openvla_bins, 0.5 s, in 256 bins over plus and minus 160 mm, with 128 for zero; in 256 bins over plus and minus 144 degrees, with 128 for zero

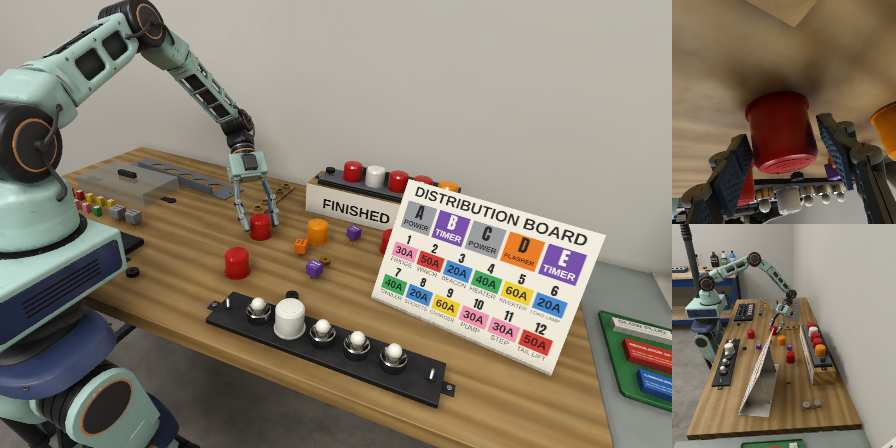R -196 -8 1036, 27 94 -19, 89 -16 43, 63. Base. Camera 558, 8 -87 -49

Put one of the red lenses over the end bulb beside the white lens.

131 94 108 133 127 130 117 128 128 128
